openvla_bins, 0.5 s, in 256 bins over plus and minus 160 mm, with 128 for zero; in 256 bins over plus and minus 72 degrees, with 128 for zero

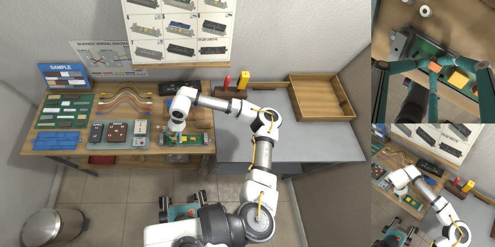R -64 83 988, -14 51 85, 99 7 12, 14, tips 0 -12 199, 13 8 199, -12 7 199. Camera 954, 0 -44 -90

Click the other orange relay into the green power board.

128 128 128 128 128 128 34 128 122 129 136 132 130 119 132 131
